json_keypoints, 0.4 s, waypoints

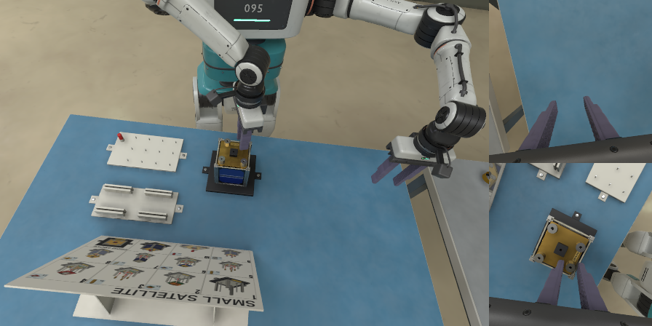R 407 -41 996, 0 0 -100, -99 -10 0, 27. L 559 350 989, 0 0 -100, -20 -98 0, 52. Base. Camera 834 -138 1603, -50 13 -86, 12 99 8
{"right": {"points": [407.1, -40.8, 1116.2, 430.3, -38.7, 996.2, 384.1, -43.5, 996.2]}, "left": {"points": [558.9, 349.4, 1108.7, 551.3, 314.5, 988.6, 565.8, 384.9, 988.7]}, "base": [0.0, 0.0, 0.000]}

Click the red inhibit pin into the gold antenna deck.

{"right": {"points": [406.7, -42.6, 1126.1, 429.9, -40.6, 1006.1, 383.6, -45.3, 1006.1]}, "left": {"points": [559.0, 349.5, 1108.6, 551.4, 314.6, 988.5, 565.9, 384.9, 988.7]}, "base": [0.1, 0.0, 0.000]}
